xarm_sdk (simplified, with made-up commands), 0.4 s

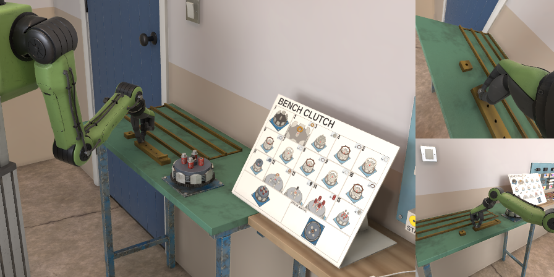R 521 -113 30, 0 0 -100, 99 14 0, 0, tips 15 36 124, 16 58 125, 7 44 68, -10 40 60. Base. Camera -1036 -1209 844, 81 43 -40, 48 -88 1
arm.set_servo_cartesian([521.2, -112.9, 30.3, -179.8, 0.0, 97.8])
arm.set_gripper_position(1)
arm.move_thumb(15.2, 35.5, 123.6)
arm.move_index(16.0, 57.6, 125.1)
arm.move_middle(6.7, 43.6, 68.4)
arm.move_ring(-9.8, 40.0, 60.4)
base.move(0.0, 0.0, 0.0)

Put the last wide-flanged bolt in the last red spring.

arm.set_servo_cartesian([521.2, -113.0, 35.3, -179.8, -0.1, 97.8])
arm.set_gripper_position(0)
arm.move_thumb(15.9, 45.3, 120.4)
arm.move_index(17.6, 48.0, 121.8)
arm.move_middle(6.7, 43.6, 64.9)
arm.move_ring(-9.8, 41.0, 57.0)
